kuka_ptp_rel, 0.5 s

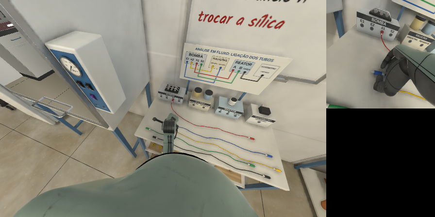R joints -17 -5 125 -5 -80 34, 521 145 10, 6 28 -96, 97 -23 0, 12, tips 22 34 129, 23 79 130, 8 52 89, -13 48 80. Torso joints 583. Base. Camera 102 26 756, 58 21 -79, 34 -94 0

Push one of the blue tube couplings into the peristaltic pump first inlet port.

PTP_REL {A1 -0.15, A2 -0.36, A3 -2.21, A4 -0.15, A5 2.47, A6 0.38}
GRIP(3.0)
SET_thumb({thumb_x -0.1, thumb_y 5.2, thumb_z 0.0})
SET_index({index_x 1.2, index_y -8.8, index_z 0.2})
